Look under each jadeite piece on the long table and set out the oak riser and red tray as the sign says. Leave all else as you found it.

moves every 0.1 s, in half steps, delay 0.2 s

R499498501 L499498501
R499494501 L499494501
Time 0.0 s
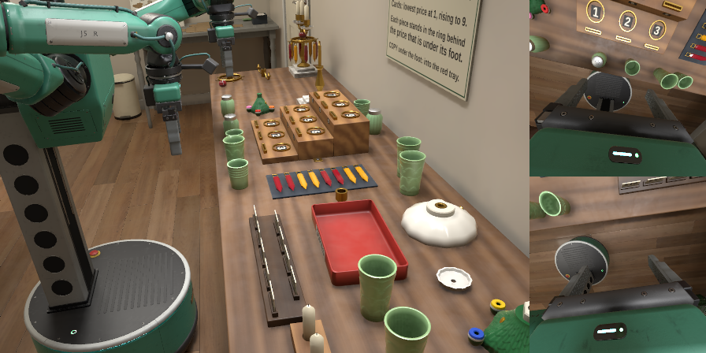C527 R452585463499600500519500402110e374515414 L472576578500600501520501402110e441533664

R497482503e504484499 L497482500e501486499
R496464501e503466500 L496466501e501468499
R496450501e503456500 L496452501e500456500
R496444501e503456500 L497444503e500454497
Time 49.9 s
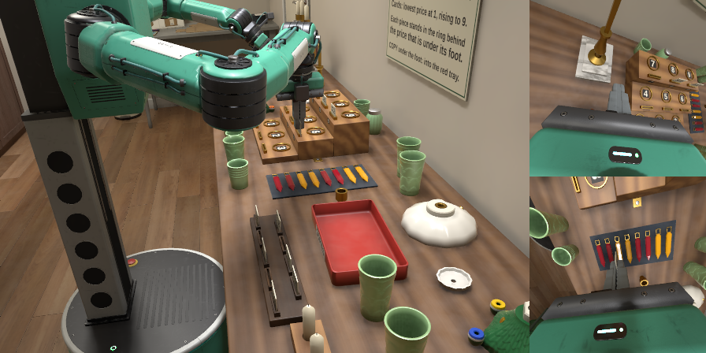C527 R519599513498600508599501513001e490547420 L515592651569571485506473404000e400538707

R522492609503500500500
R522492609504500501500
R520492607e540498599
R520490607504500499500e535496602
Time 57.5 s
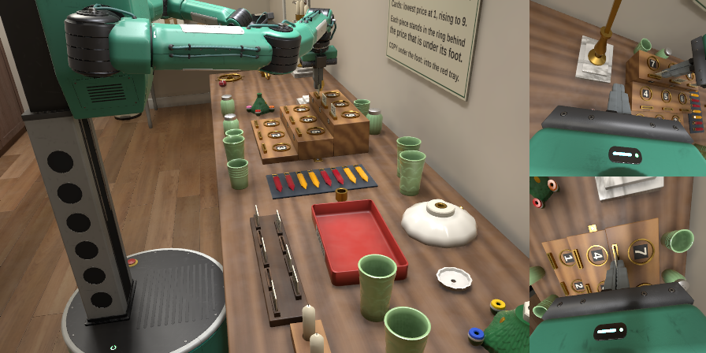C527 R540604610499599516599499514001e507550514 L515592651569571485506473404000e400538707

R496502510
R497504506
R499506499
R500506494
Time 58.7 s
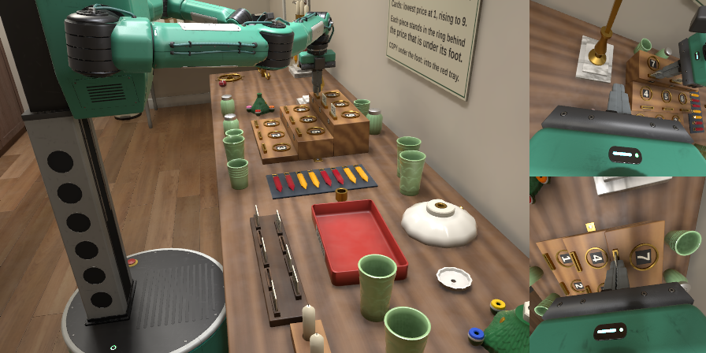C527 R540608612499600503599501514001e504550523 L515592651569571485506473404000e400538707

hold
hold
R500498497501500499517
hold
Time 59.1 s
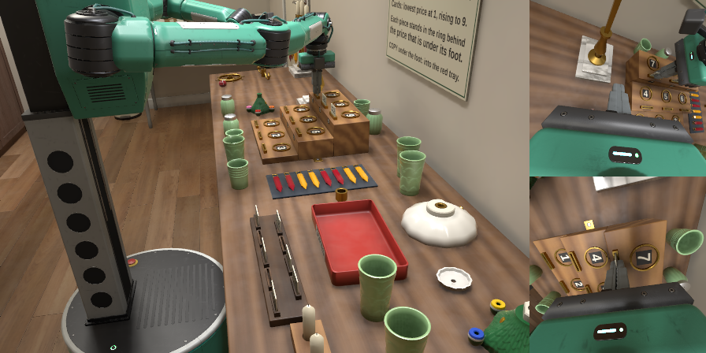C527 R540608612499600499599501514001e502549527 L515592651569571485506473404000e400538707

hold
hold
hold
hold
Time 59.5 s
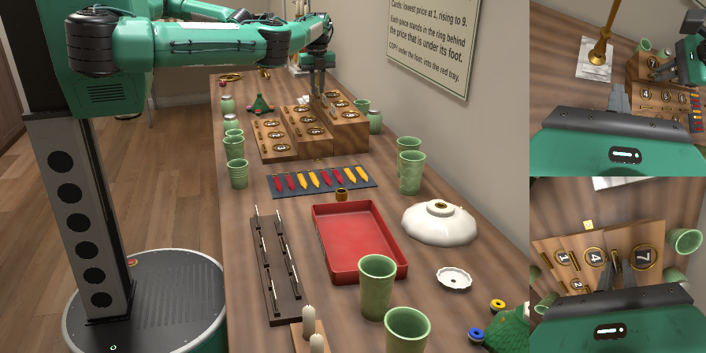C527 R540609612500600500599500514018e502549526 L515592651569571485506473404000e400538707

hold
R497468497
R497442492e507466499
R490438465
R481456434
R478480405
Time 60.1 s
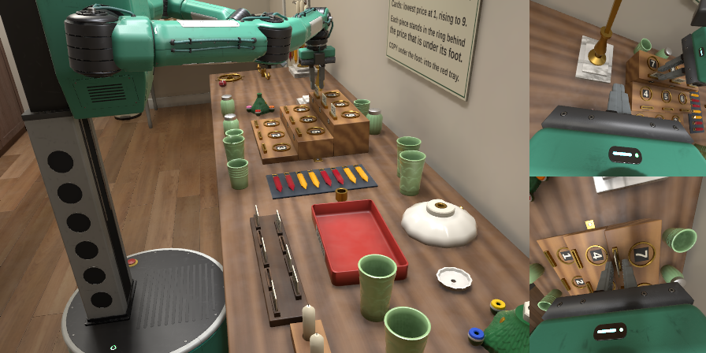C527 R540603612500600500599500514018e503546526 L516592651569571485506473404000e400538707

R475496391
R472506386e523512380
R471508387
R471508387
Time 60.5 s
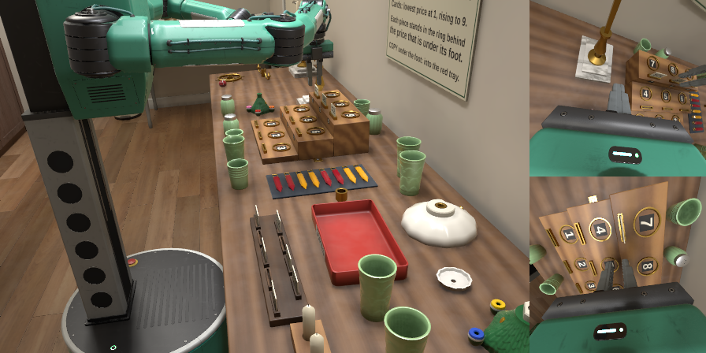C527 R536598595501600500599499514018e510545505 L516592651569571485506473404000e400538707

R471508387
R472508386
R472508386e488506393
R471508387e482500393
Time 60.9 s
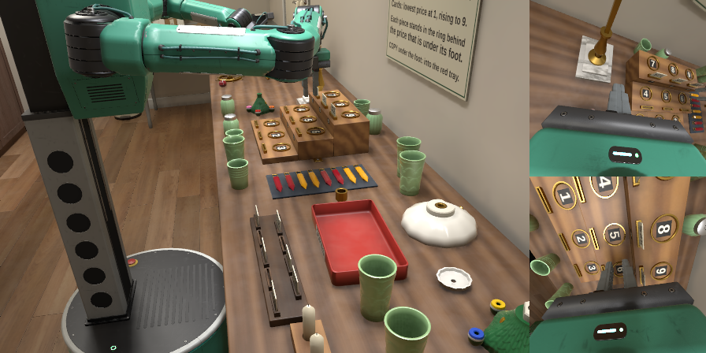C527 R531599572501600500599499514018e513547480 L515592651569571485506473404000e399538707

R470506386
R471508384
R472508386
R474508387
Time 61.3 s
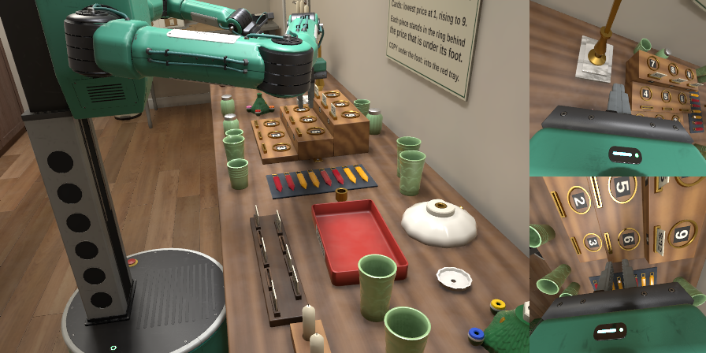C527 R525601549500600500599500514018e509548457 L515592651569571485506473404000e399538707

R472508388
R472506388e444490403
R472506388499502499500
R472506388
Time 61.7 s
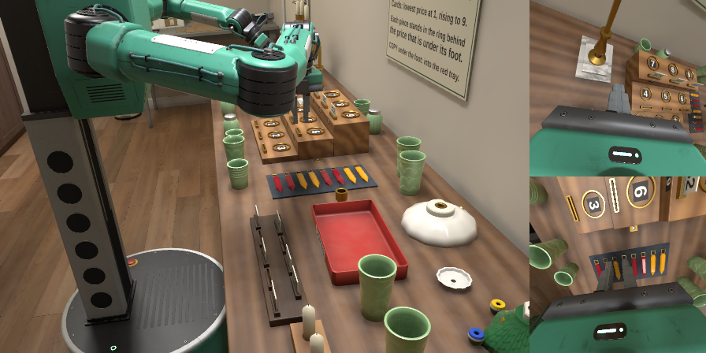C527 R520602525500600500599500514018e499549434 L515592651569571485506473404000e399538707

R472508388
R474506387
R472506388
R472506388
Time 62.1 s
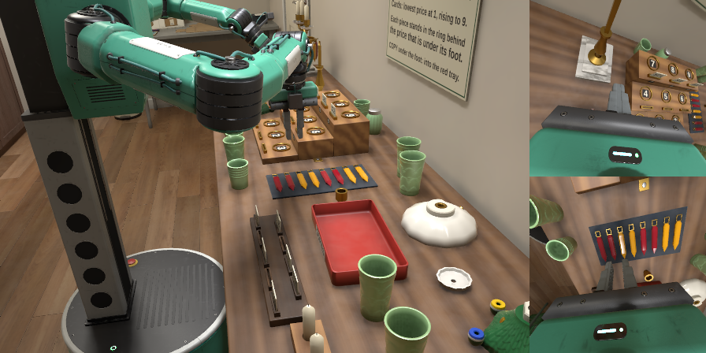C527 R514604502501600500599499513018e484547414 L515592651569571485506473404000e399538707

R472508388
R472506388
R474506390
R474510390
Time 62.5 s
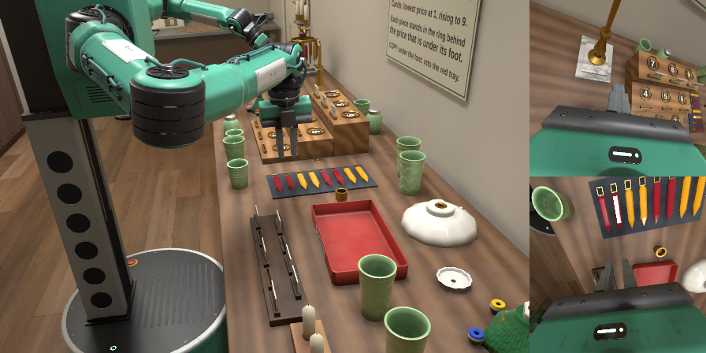C527 R509606479500600500599500513018e464544397 L515592651569571485506473404000e400538707

R474516396
R478534417
R484552442
R493560470
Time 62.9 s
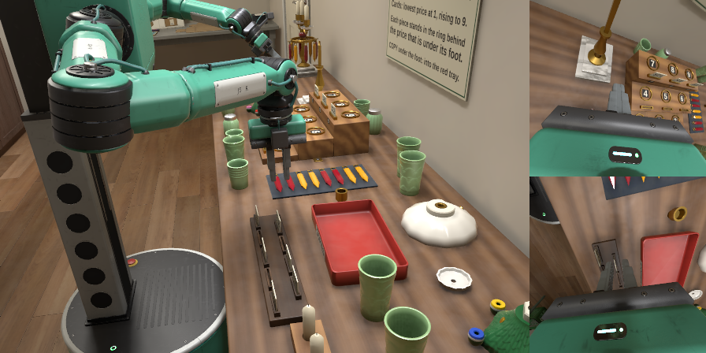C527 R504608456500600500599500513018e442540387 L515592651569571485506473404000e400538707

R497556489
R499534499
hold
hold
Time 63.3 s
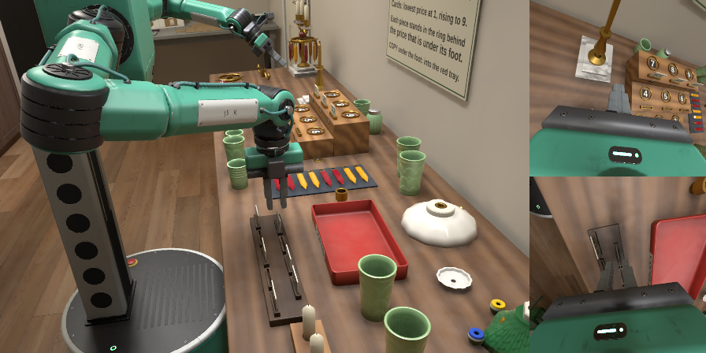C527 R502620448500600500599500513018e437539386 L516592651569571485506473404000e400538707

hold
hold
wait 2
R500498503
hold
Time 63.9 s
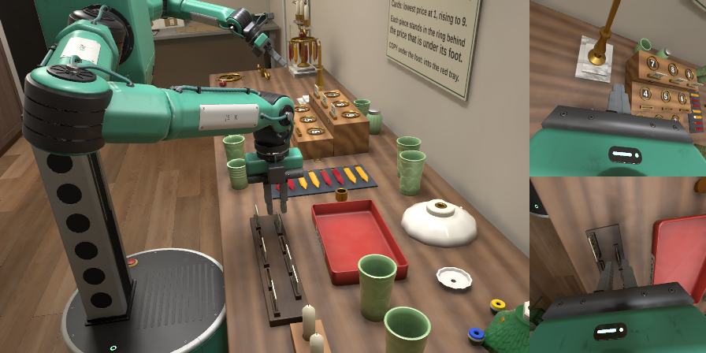C527 R502621448500600500599500513018e438540386 L515592651569571485506473404000e400538707

hold
hold
R503514500
R507530501
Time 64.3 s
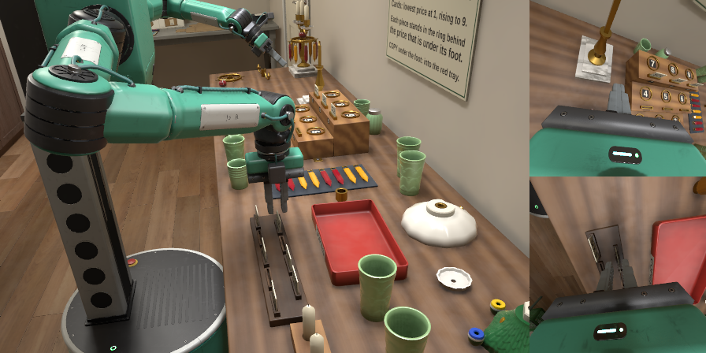C527 R502621449500600500599500513018e438540386 L515592651569571485506473404000e400538707

R504538501
R500536500
R497522500501500499500
R497506500
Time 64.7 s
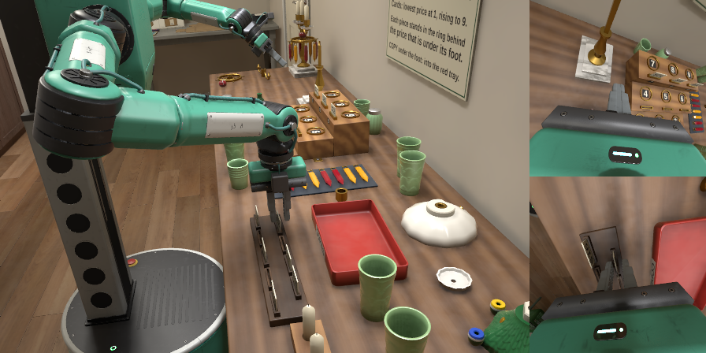C527 R503628449500600500599500513018e441542387 L516592651569571485506473404000e400538707

hold
R500498500500500500482
hold
hold
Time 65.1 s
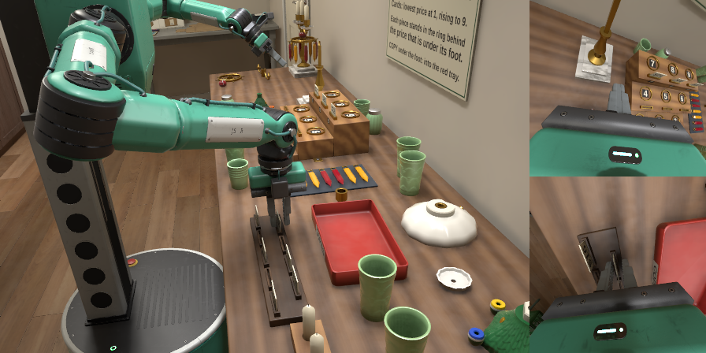C527 R503629449500600500599500513018e441542387 L515592651569571485506473404000e400538707

hold
hold
hold
R497488500
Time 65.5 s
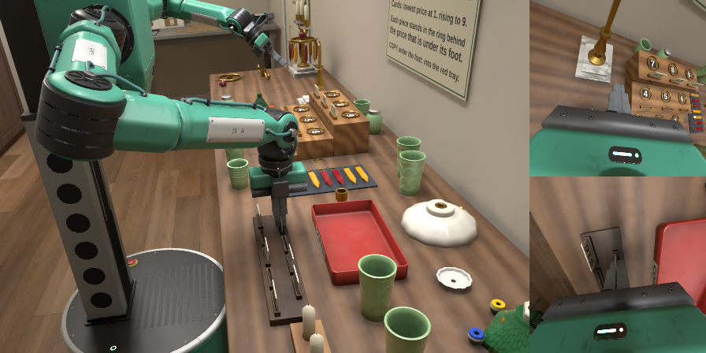C527 R503629449500600500599500513001e441542387 L515592651569571485506473404000e400538707

R497474500
R497456500
R499442501
R500432508
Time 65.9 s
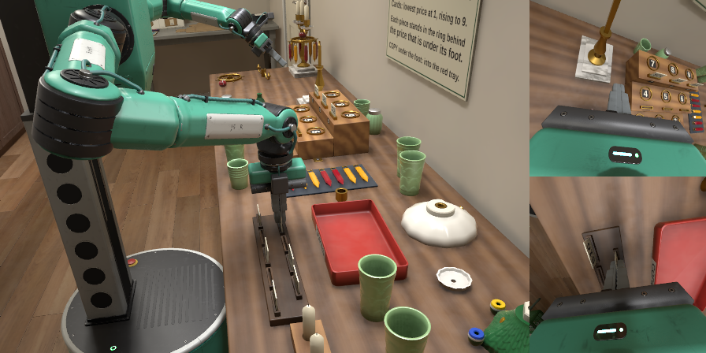C527 R503626449500600500599500513001e440542387 L516592651569571485506473404000e400538707

R502428521501500501500
R504434538
R509442559503500500500e542500511
R513462583506500500500e567504521
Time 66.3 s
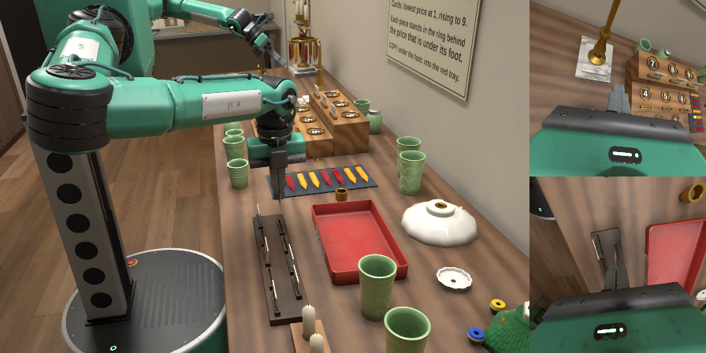C527 R504611453500600501599500513001e440540387 L515592651569571485506473404000e400538707

R516478600
R516490609504500501500
R516496612506500500500
R515500610506500500500
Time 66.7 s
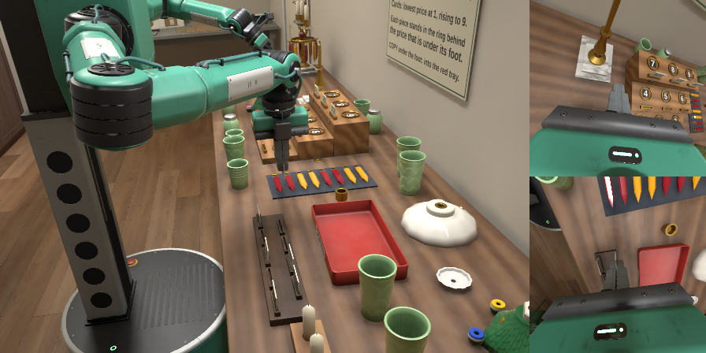C527 R507605470500600503599500513001e451541391 L515592651569571485506473404000e400538707

R516498609506500500500
R516496609506500500500e589514566
R516498609506498500500
R516498609504498501500
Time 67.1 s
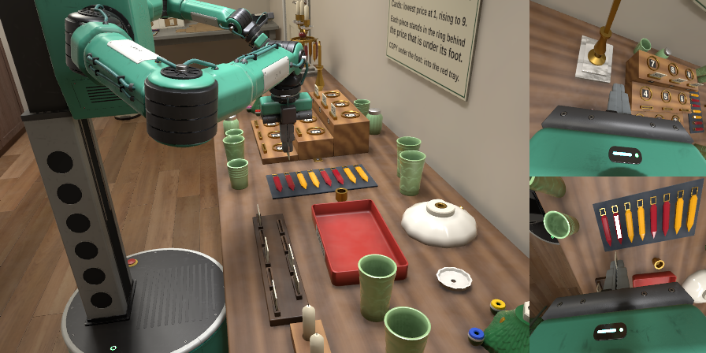C527 R511605493499600507599500513001e471546402 L515592651569571485506473404000e400538707

R516498609506500503500
R516496609507500501500
R516496609
R518498607506500500500e559508589
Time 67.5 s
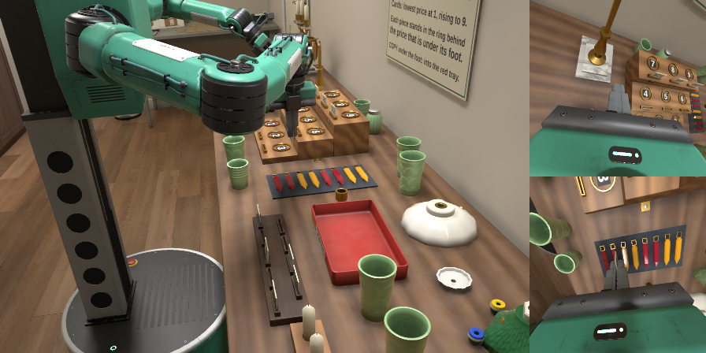C527 R514605516498599510599501513001e488549418 L515592651569571485506473404000e400538707

R516498609507500499500
R516496609507500499500
R516498603
R513510586504500501500
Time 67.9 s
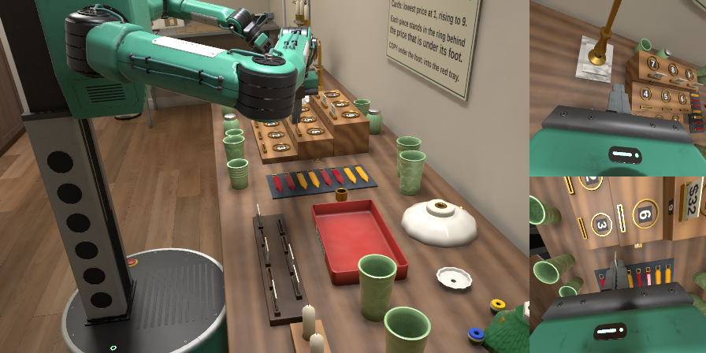C527 R518605539498599514599500513001e501551437 L515592651569571485506473404000e400538707

R510524564
R504538533
R501540510
R497528500501500499500
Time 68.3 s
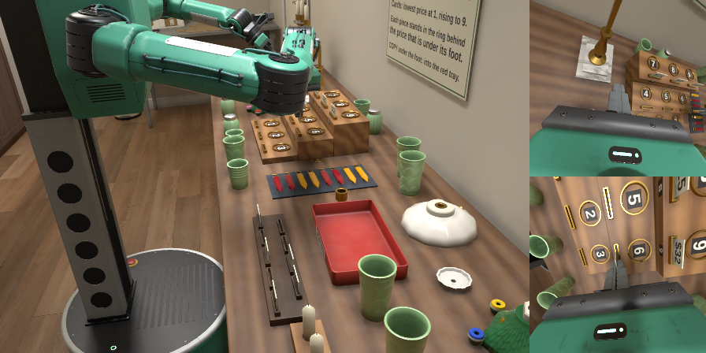C527 R521608556497599516599501514001e507554454 L515592651569571485506473404000e399538707

hold
R497500497
hold
hold
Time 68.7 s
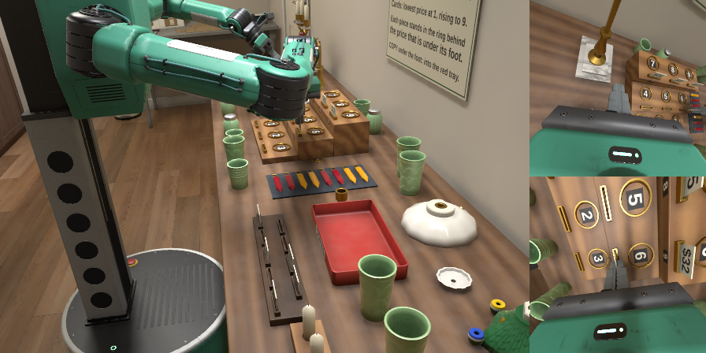C527 R521613556498599516599500514001e507558456 L515592651569571485506473404000e399538707

hold
hold
R499498496
hold
R497498497
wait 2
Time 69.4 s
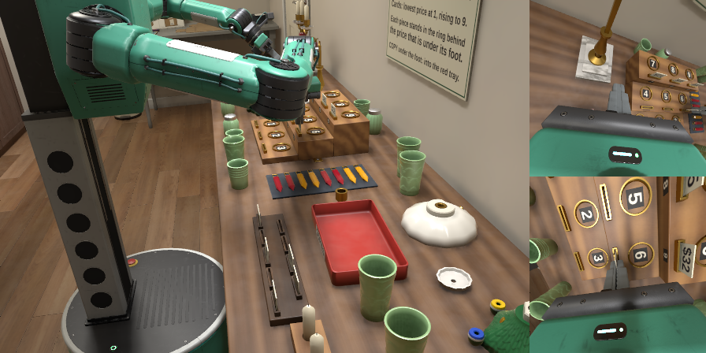C527 R521613556498599516599500514001e507558455 L515592651569571485506473404000e399538707

R499500499
R497504500
R496510499
R496512499
R499508496
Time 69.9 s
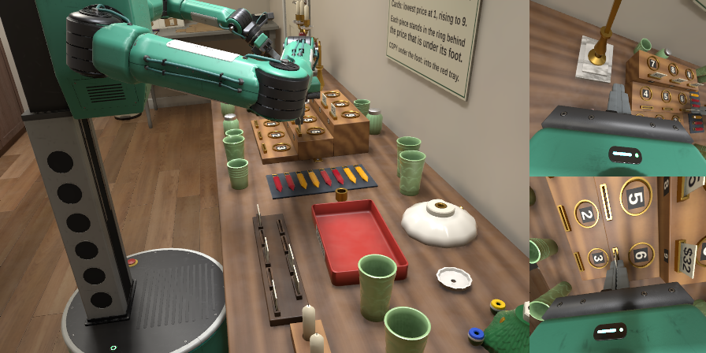C527 R521614556498599516599500514001e507558455 L515592651569571485506473404000e399538707

R500504494
R500504494497500500500
R499508496490500499500e509488520
R499510496483500497500e513484532
